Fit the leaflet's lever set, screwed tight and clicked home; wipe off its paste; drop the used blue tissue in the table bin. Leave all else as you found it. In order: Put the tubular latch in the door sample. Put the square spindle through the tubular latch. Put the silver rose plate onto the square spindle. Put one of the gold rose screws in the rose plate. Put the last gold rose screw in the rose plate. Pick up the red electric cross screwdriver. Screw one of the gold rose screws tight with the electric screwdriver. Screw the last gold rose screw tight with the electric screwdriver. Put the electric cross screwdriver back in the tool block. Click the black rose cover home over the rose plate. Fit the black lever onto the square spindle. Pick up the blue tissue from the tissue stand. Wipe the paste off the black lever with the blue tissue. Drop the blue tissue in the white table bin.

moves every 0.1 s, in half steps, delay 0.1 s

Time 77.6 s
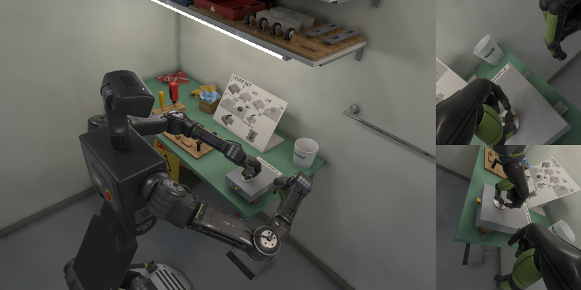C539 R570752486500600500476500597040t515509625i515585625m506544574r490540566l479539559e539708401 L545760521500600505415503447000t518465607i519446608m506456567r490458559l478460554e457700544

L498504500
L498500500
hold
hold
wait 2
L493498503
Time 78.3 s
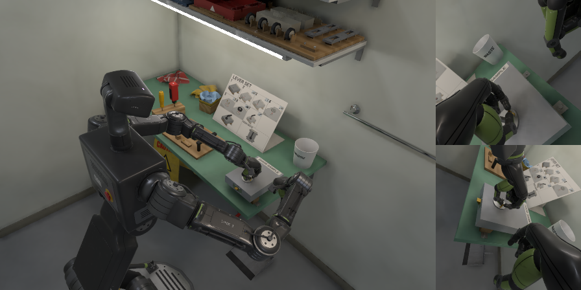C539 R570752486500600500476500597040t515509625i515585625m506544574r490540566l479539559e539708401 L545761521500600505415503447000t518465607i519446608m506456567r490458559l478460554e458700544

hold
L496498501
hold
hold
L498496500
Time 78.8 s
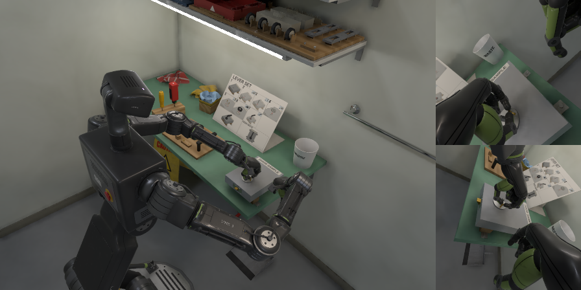C539 R570752486500600500476500597040t515509625i515585625m506544574r490540566l479539559e539708401 L545761521500600505415503447000t518465607i519446608m506456567r490458559l478460554e457701545

hold
hold
L496496499
hold
hold
L498500500t500497498i500502499
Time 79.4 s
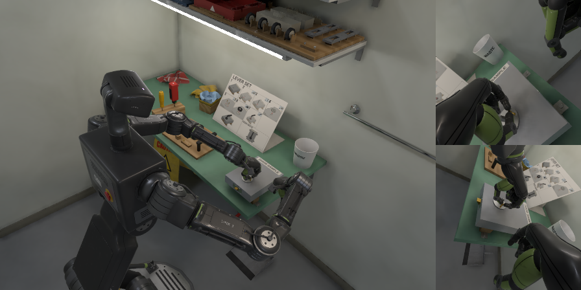C539 R570752486500600500476500597040t515509625i515585625m506544574r490540566l479539559e539708401 L545760521500600505415503447000t518465607i519446608m506456567r490458559l478460554e457700545

L498502500m500500501l501500501
L496504499r500500501
L496504499
L498506502
L496506501
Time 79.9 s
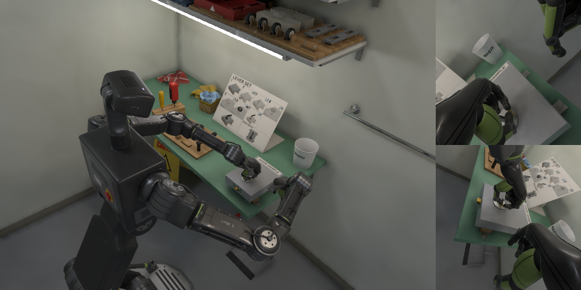C539 R570752486500600500476500597040t515509625i515585625m506544574r490540566l479539559e539708401 L545761521501600505415503447000t518464606i519445609m506456567r490458560l479460554e457701544

L496506499
hold
hold
hold
L494500499i500504498
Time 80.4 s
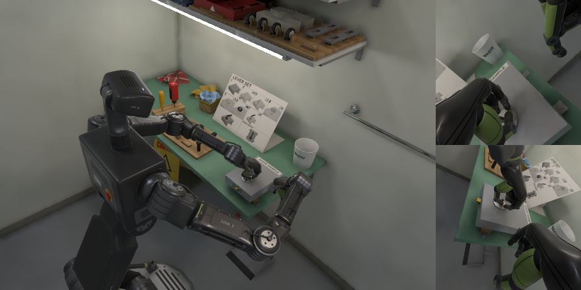C539 R570752486500600500476500597040t515509625i515585625m506544574r490540566l479539559e539708401 L546762521501600505415503447000t517464605i519445608m506456567r490458560l479460554e457701544

L494498499m500500499r500500499
L496496501l500500499
L496494501
hold
L498494500
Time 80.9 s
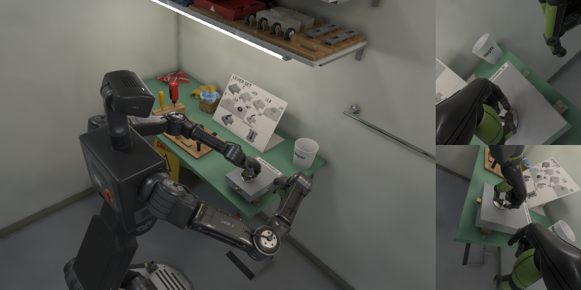C539 R570752486500600500476500597040t515509625i515585625m506544574r490540566l479539559e539708401 L545761521500600505415503447000t517465606i519445608m506456567r490458559l478460554e457701544

hold
hold
L498500500
L498504500
L496506499
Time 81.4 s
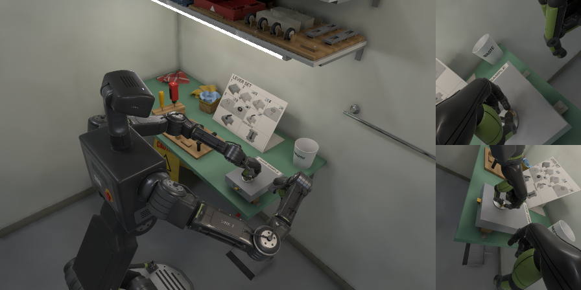C539 R570752486500600500476500597040t515509625i515585625m506544574r490540566l479539559e539708401 L546762521500600505415503447000t517465606i519445608m506456567r490458559l478460554e457701544

L496506499
hold
hold
hold
L498498502t500498499i500502499
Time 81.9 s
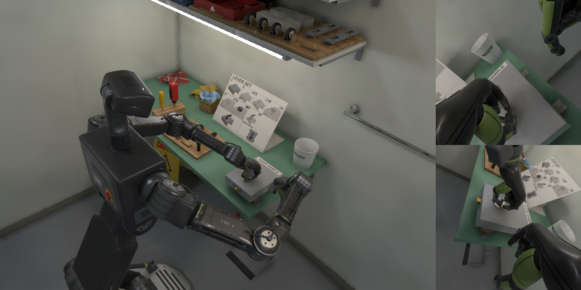C539 R570752486500600500476500597040t515509625i515585625m506544574r490540566l479539559e539708401 L545763520501600505415503447000t517465606i519446608m507456567r490458559l478460554e457702544

Lt500499500i500501500
Lt500502500i500498500
Lt500505500i499495500
Lt500506501i499492500m500500502r500500502l500500502
Lt500502500m500501503r500502503l501501502
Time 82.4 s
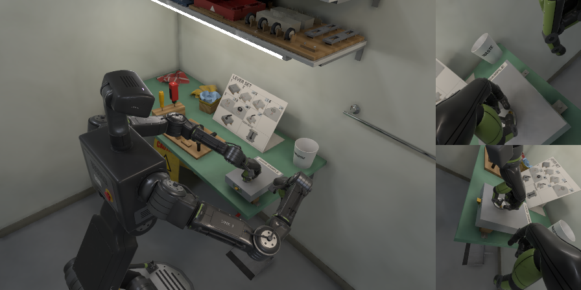C539 R570752486500600500476500597040t515509625i515585625m506544574r490540566l479539559e539708401 L546763521501600505415503447006t517469607i518441608m507456567r490458560l478460554e457702544

Lm500502504r500501505l501502503
Lm500500505r500501503l501501503
Lt500499500i500499500m500499504r500500502l500500502
Lm500499502r500500502
L496490501m500499502l500500501
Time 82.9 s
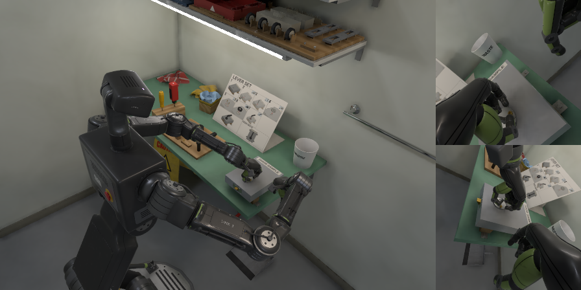C539 R570752486500600500476500597040t515509625i515585625m506544574r490540566l479539559e539708401 L546763521501600505415503447007t517469607i518437608m507457573r490460565l478461558e457702544

L496476501l500500502e504482503
L496458501
L494444501500502500500
L474444515
L447452538500502500500
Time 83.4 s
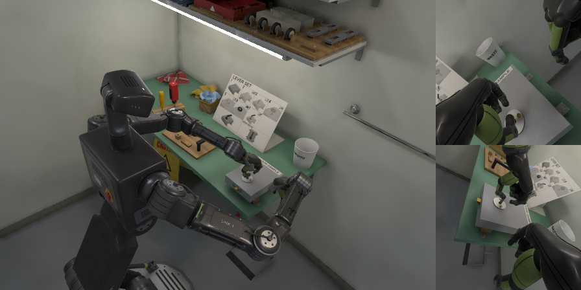C539 R570752486500600500476500597040t515509625i515585625m506544574r490540566l479539559e539708401 L544752522501600505415503448007t517469607i518437608m507456574r490460566l478461560e456696548

L429464559498502500500
L423476570498502500500e430482574
L421486576498502500500
L423492576
L426496575500502500500
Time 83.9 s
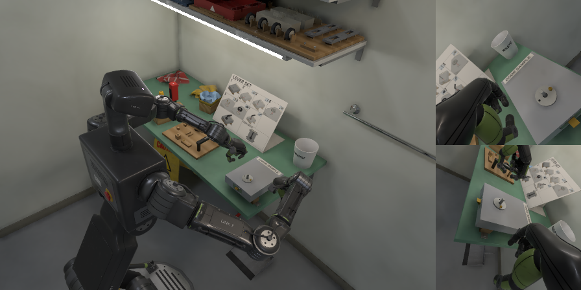C539 R570752486500600500476500597040t515509625i515585625m506544574r490540566l479539559e539708401 L524746540502600504414503449007t517469607i518437608m507456574r490460566l478461560e436693567

L426500575500504500500e411496547
L425502577e410492541
L425504579498502502500e407494534
L425506579e407494528
L425506577498502500500e408494520
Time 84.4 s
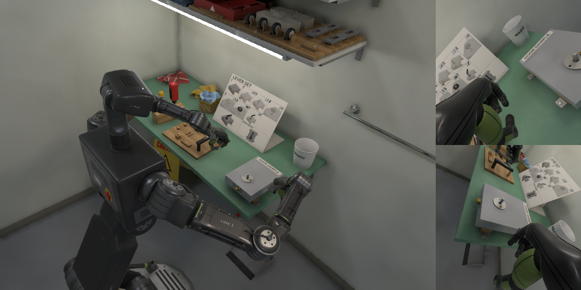C539 R570752486500600500476500597040t515509625i515585625m506544574r490540566l479539559e539708400 L504747561502600503413503451007t517469607i518437608m507456574r490460566l478461560e411691577

L425510577e409492514
L427510577
L427512577498502500500
L427514577498504498500
L427516577
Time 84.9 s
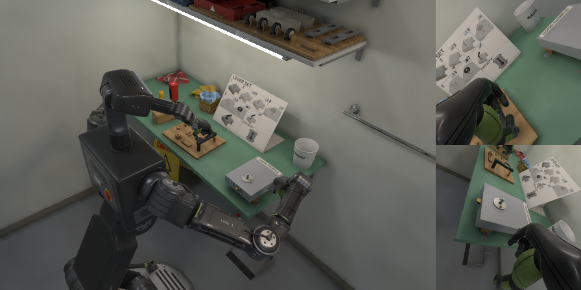C539 R570752486500600500476500597040t515509625i515585625m506544574r490540566l479539559e539708401 L485751582502600502412503453007t517469607i518437608m507456574r490460566l478461560e386690578

L428518575500502500500
L428520573498502500500
L428522573498502500500e451488490
L433528568500502498500
L443536558500502498500
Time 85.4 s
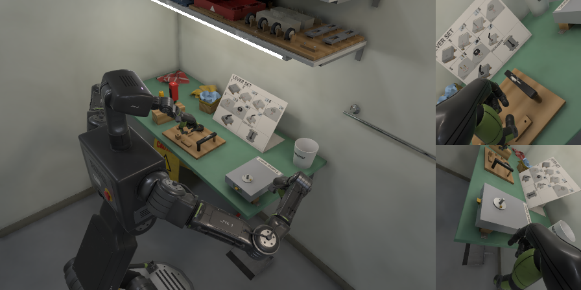C539 R570752486500600500476500597040t515509625i515585625m506544574r490540566l479539559e539708401 L466757601503600502411504455007t517469607i518437608m507456574r490460566l478461560e371688575

L459546541
L480552520
L493550507
L498542500
L498526498
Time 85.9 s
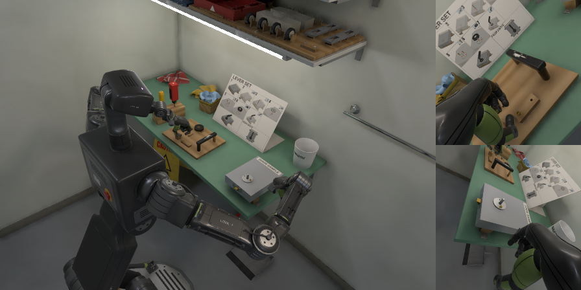C539 R570752486500600500476500597040t515509625i515585625m506544574r490540566l479539559e539708401 L460771607503600501411503455007t517469607i518437608m507456574r490460566l478461560e371692575

hold
hold
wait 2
L500498498
L503498496
hold
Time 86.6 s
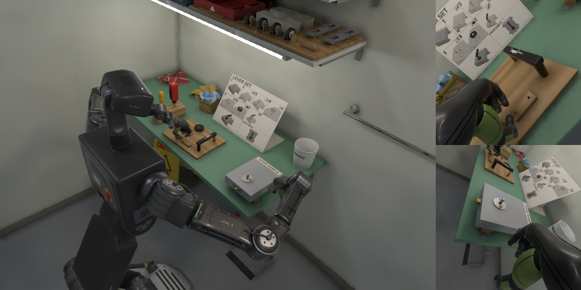C539 R570752486500600500476500597040t515509625i515585625m506544574r490540566l479539559e539708401 L460772607503600501411504455007t517469607i518437608m507456574r490460566l478461560e371692575

hold
hold
L503506496
L507514495
L505516495
L502512498
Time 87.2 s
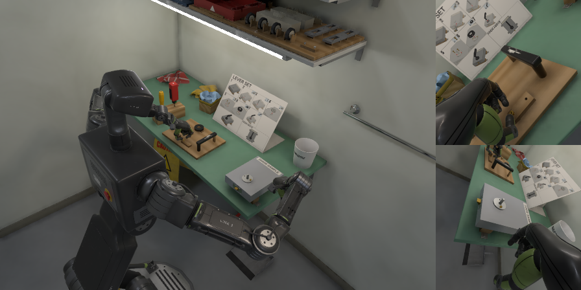C539 R570752486500600500476500597040t515509625i515585625m506544574r490540566l479539559e539708401 L462775607503600501411503455007t517469607i518437608m507456574r490460566l478461560e373694575

hold
hold
hold
Lt500495500i500505500
L498498498
Li501505500
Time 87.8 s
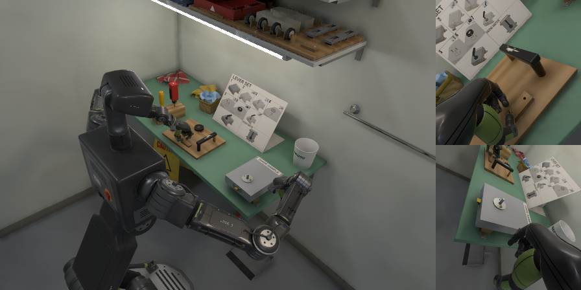C539 R570752486500600500476500597040t515509625i515585625m506544574r490540566l479539559e539708401 L462776607503600501411504455002t517465607i518441608m507456574r490460566l478461560e373694575

Li501505500
Lt500504500i501505500
Li500505500
Lt500500499i500501499m500500499
Lt500496498i500502498m500500497r500500498l501499498
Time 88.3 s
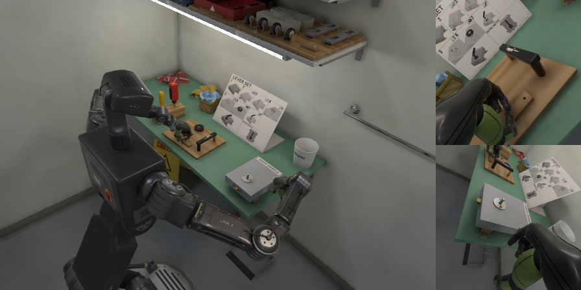C539 R570752486500600500476500597040t515509625i515585625m506544574r490540566l479539559e539708401 L462776607503600501411504455001t517467606i519447608m507456574r490460566l478461560e373694575

Lt500495498r500500497
Li501503498m500500497r500500497l501500497
Lm500500497r500500497l500500498
Lm500500497r500500497l500500498
Lm500500497l500500498
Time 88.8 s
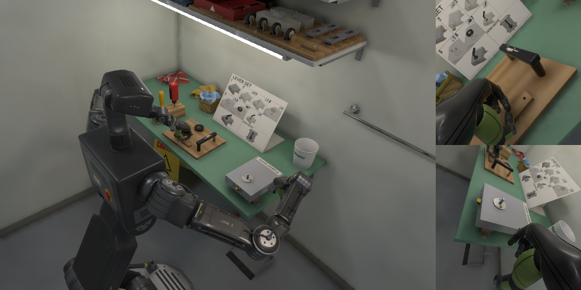C539 R570752486500600500476500597040t515509625i515585625m506544574r490540566l479539559e539708401 L462776607503600501411504455000t517465606i519446608m507456569r490460562l479461556e373694575

L498496498
L498492498t501497499m500500498r500499498l500499498
L498488500
L498488500
L500490498
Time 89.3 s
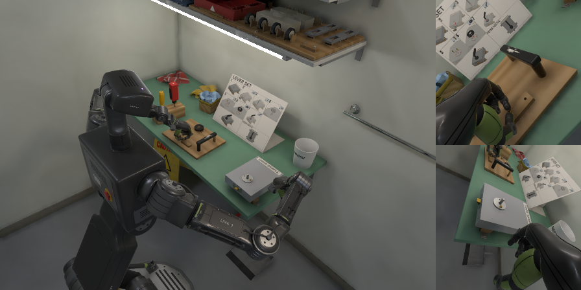C539 R570752486500600500476500597040t515509625i515585625m506544574r490540566l479539559e539708401 L462774607503600501411504455000t518465606i519446608m507456566r490459559l478460554e373693575

hold
hold
hold
L498484498
L498464498
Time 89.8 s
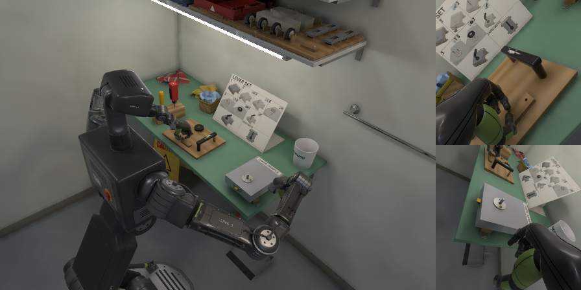C539 R570752486500600500476500597040t515509625i515585625m506544574r490540566l479539559e539708401 L462773607503600501411503455000t518465606i519446608m507456566r490459559l478460554e372693575

L502438492
L509422484
L534428462e511476506
L557444438e533486511
L571460423500498502500
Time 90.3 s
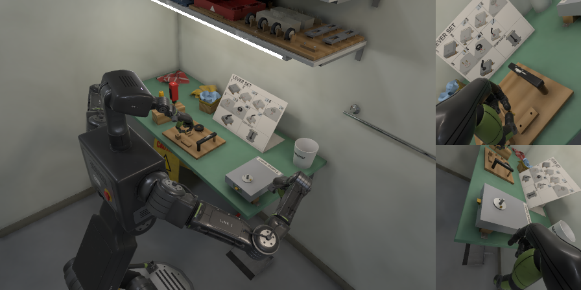C539 R570752486500600500476500597040t515509625i515585625m506544574r490540566l479539559e539708401 L469756599504600502411504455000t518465606i519446608m507456566r490459559l478460554e373688576

L574472419500496502500
L576484417500496500500
L576490417500496500500
L576496417500496500500e587512505
L578496418e592512500
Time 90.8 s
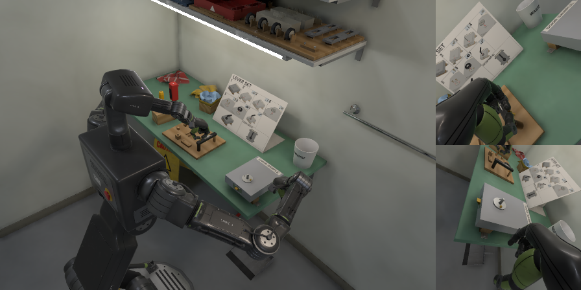C539 R570752486500600500476500597040t515509625i515585625m506544574r490540566l479539559e539708401 L490752578503600501412503452000t518465606i519446608m507456566r490459559l478460554e392691579

L578498418500498498500e597512493
L576500417e599516485
L576498419500496500500e602516478
L576496419e602514472
L576494419e599510465
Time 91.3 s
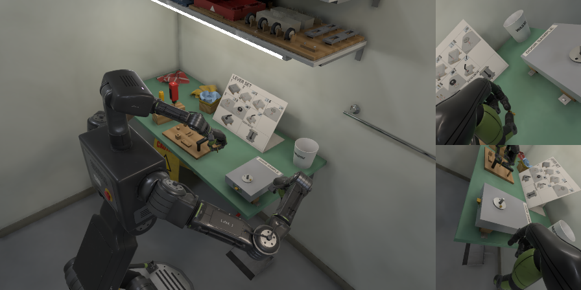C539 R570753486500600500476500597040t515509625i515585625m506544574r490540566l479539559e539708401 L511752556503600501414503450000t518465606i519446608m507456566r490459559l478460554e418695575

L576494417500498498500e599508457
L576492417
L576492419500498500500
L573494423
L566498428e576502436
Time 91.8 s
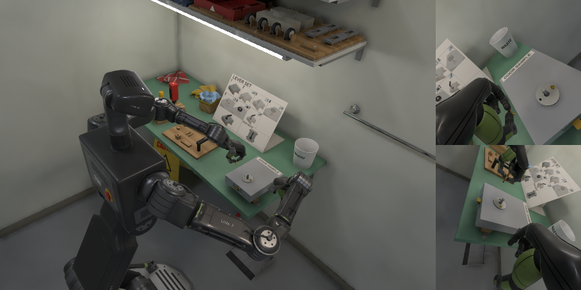C539 R570752486500600500476500597040t515509625i515585625m506544574r490540566l479539559e539708400 L533751534503600500414503448000t518465606i519446608m507456566r490459559l478460554e443697561

L544512452500498498500e551506451
L521528478
L503534495
L498526500
L496514501
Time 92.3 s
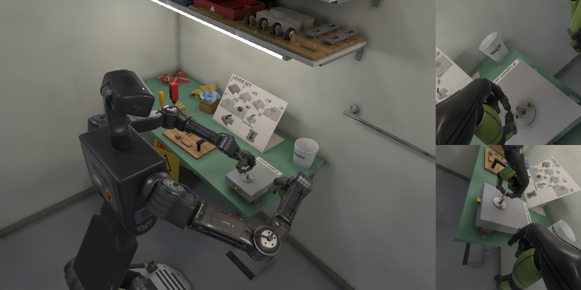C539 R570752486500600500476500597040t515509625i515585625m506544574r490540566l479539559e539708401 L539758528503600501415503447000t518465606i519446608m507456566r490459559l478460554e450700553

hold
hold
hold
hold
hold
L495498503
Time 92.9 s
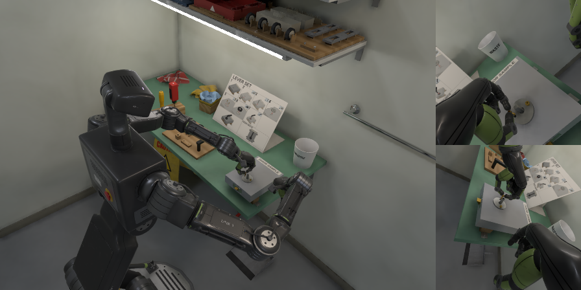C539 R570752486500600500476500597040t515509625i515585625m506544574r490540566l479539559e539708401 L539759527503600501415503448000t518465606i519446608m507456566r490459559l478460554e450700553

L495498503
hold
hold
L496498501504500503500
L496500501505500507500
L498502500505500507500
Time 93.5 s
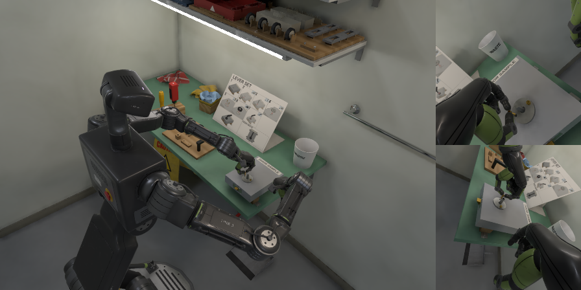C539 R570752486500600500476500597040t515509625i515585625m506544574r490540566l479539559e539708401 L539759528502600502415503448000t518465606i519446608m507456566r490459559l478460554e451700553

L498504500503500505500
hold
hold
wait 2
L498500500
L498502500
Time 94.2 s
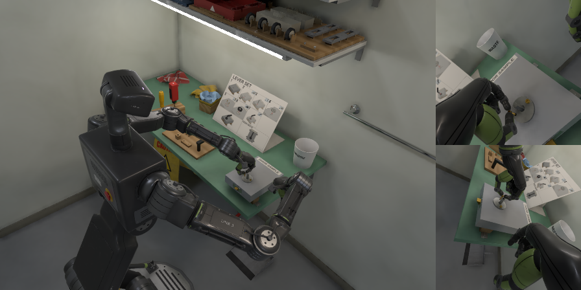C539 R570752486500600500476500597040t515509625i515585625m506544574r490540566l479539559e539708401 L539760528499600504415501448000t518465606i519446608m507456566r490459559l478460554e452700552

L496504499
L496504499
L498504502
L498504502
L498504502
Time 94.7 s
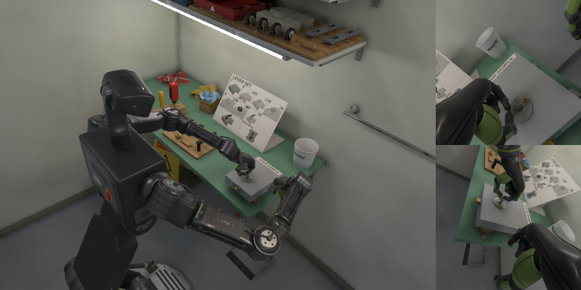C539 R570752486500600500476500597040t515509625i515585625m506544574r490540566l479539559e539708401 L539761528499600504415501448000t518465606i519446608m507456566r490459559l478460554e451701551

L498504500
hold
hold
hold
Lt500498499i500501499
Lt500499500i500501500
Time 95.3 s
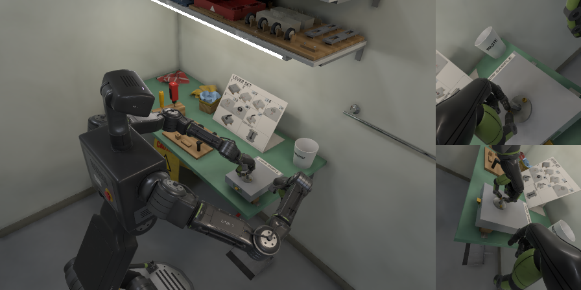C539 R570752486500600500476500597040t515509625i515585625m506544574r490540566l479539559e539708401 L539762528499600504415501448000t518465606i519446608m507456566r490459559l478460554e452702551

Lt500502500i500498500
Lt500505500i500495500
Lt500506501i499492500m500500502r500500502l500500501
Lt500502500m500501505r500500503l500500503
Lm500500506r500500504
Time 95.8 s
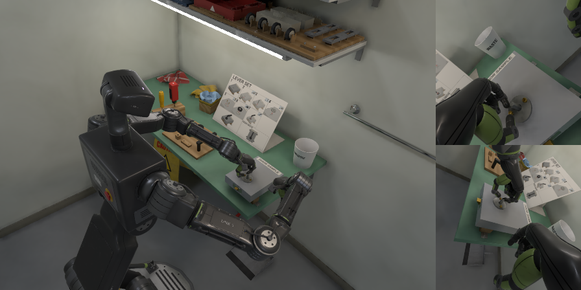C539 R570752486500600500476500597040t515509625i515585625m506544574r490540566l479539559e539708401 L539762528499600504415501448008t518470607i519439608m507456569r490459561l478460555e452701551

Lr500499503
Lt500499500m499500503r500500502l500500502
Lr500500502
L496492501m500500501
L496480499r500500502
L496466499r500501501l501501501
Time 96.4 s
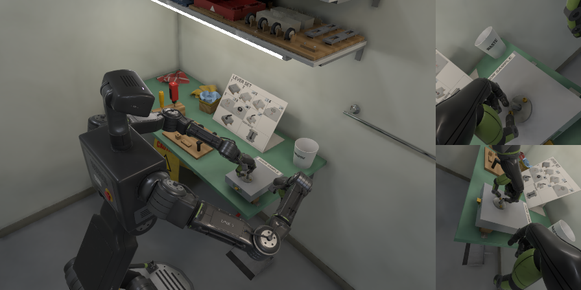C539 R570752486500600500476500597040t515509625i515585625m506544574r490540566l479539559e539708401 L539762528499600504415501448006t518469606i518438608m506457574r490459565l478460558e451701551

L496456499r500501501e505474505
L496456499
L496462499l500500501
L496474499
hold
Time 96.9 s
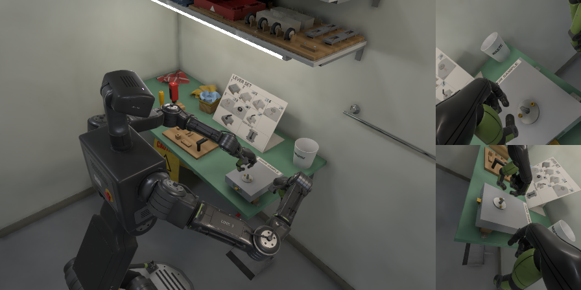C539 R570752486500600500476500597040t515509625i515585625m506544574r490540566l479539559e539708400 L539752528499600504415501448006t518468606i518438608m506456574r490460566l479461559e452696553

L498496500
L498498500
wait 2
Li499499500
Lt500503504i499495506m499500504
Lt500515514i498483515m499498520
Lt501529518i500469517m498478542
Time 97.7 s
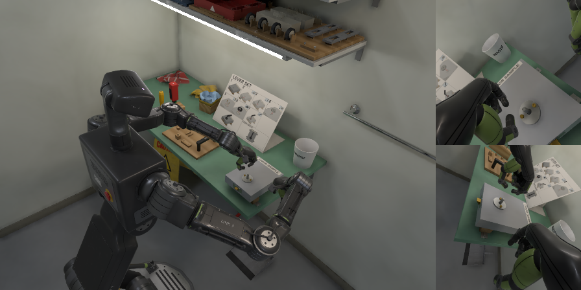C539 R570752486500600500476500597040t515509625i515585625m506544574r490540566l479539559e539708401 L539751528499600504415501448010t518471609i517434612m506457577r490460566l478460560e452695553

Lt499534512i505466509m498445544
Lt499527503i504478501m501447528
Lt497514498i506490498m502461507
Lt498506498m502484499
Lm501493499
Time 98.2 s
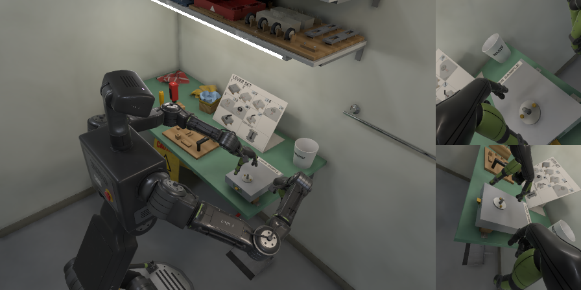C539 R570752486500600500476500597040t515509625i515585625m506544574r490540566l479539559e539708401 L539751528499600504415501448096t516510624i522397625m506398626r490460566l478460560e452695553

Li501497499
L492496509502500500500t500486501i500509500m500512500
L481494525507500504500t500483501i500511500m500512500
L468494547511500506500t500486501i500511500m500512500
L459492563514500509500i500503500m500505500
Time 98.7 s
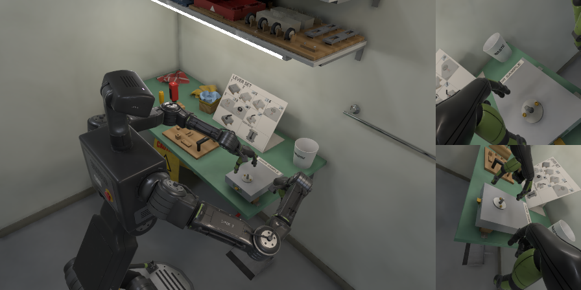C539 R570752486500600500476500597040t515509625i515585625m506544574r490540566l479539559e539708400 L537751531497600507415501448076t515497624i524407626m506405625r490460566l478460560e449694556

L450490576516498511500i500505500m500505500e471476533
L444490585520498514500t500497500i500501500m500501500
L439490590522498515500t500490500i500503500m500503500r500500499l501500499
L439490592522498515500t500498500i500501500r499500500l501500500
L439490592521498517500t500491500i500506500m500507500r500500498l500500498e461480529
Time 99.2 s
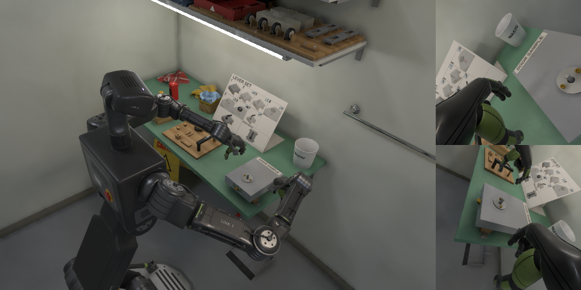C539 R570752486500600500476500597040t515509625i515585625m506544574r490540566l479539559e539708400 L522749554486596524415501447062t515489625i524412626m506411625r490460566l479460559e439689565

L439490592521498517500t500505500i500501500m500501500r500500501l500501500e462476527
L440490592522498515500r500500501e458478526
L439490592522498515500l500500501
L439490592522498515500
L439492592522498515500
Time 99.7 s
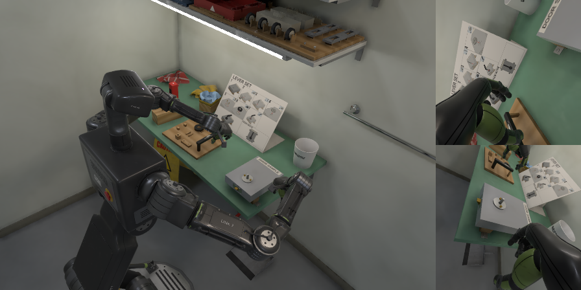C539 R570752486500600500476500597040t515509625i515585625m506544574r490540566l479539559e539708400 L506746580472586542416500445065t515493625i524413626m506413625r490460566l478461559e427684572

L440490592522498515500
L440490592522498515500e462486515
L439492592522498515500e463486513
L439492592522498515500e461490512
Re504496503 L439492592522498513500
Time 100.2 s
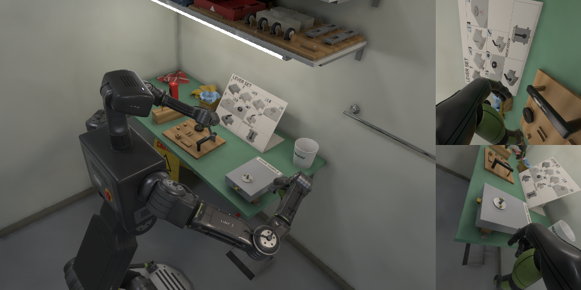C539 R570752486500600500476500597040t515509625i515585625m506544574r490540566l479539559e539708400 L489744605460571558417499444065t515493625i524413626m506413625r490460566l478461559e416681577

L439494592522498515500
L438490594522498515500
L439494592522500515500
L439492592522500513500
L439492592522498513500e477504503
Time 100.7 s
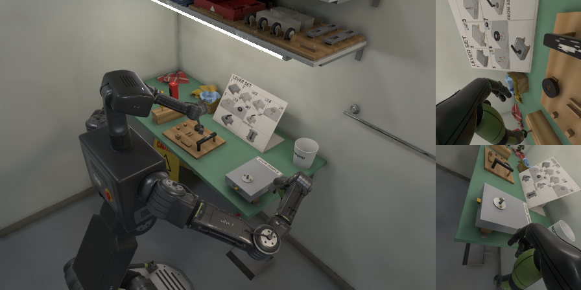C539 R570752486500600500476500597040t515509625i515585625m506544574r490540566l479539559e539707400 L473742631451552570418499443065t515493625i524413626m506413625r490460566l478461559e406682579

L439492592522498515500e487502502
L440490592522498515500e492504500
L441492590522498513500
L442496586518500512500
L448494573514500509500
